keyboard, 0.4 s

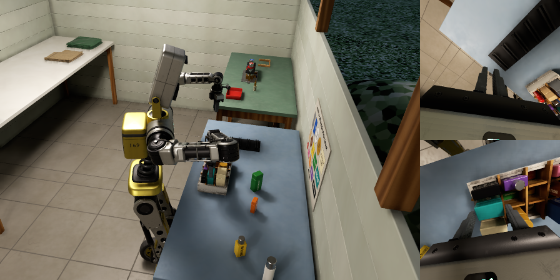R 60 1073 1374, 0 100 0, 18 0 98, 66. L 84 994 1896, 0 100 0, 36 -1 -93, 13. Base. Camera 1189, 2 54 84, 100 -5 0

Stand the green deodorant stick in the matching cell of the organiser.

R> d68 r37 e13
